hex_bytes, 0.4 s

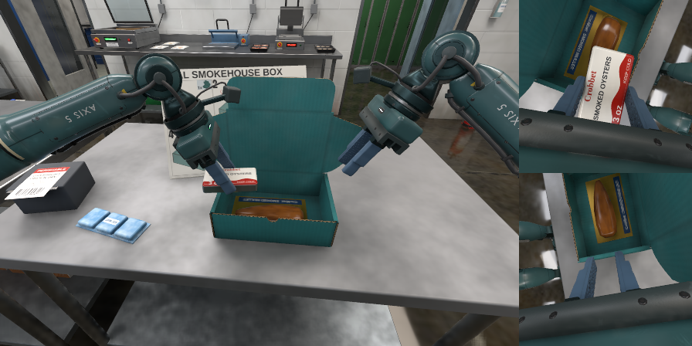R 169 245 375, -48 87 4, 8 0 100, 28. L -61 275 372, 43 90 3, 9 -1 -100, 57. Base. Head 5 36. Camera 410, 0 58 81, 100 0 0

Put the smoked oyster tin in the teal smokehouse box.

687AA85128177E87F2BE6B07710A6F73F7F698D916800800800800800
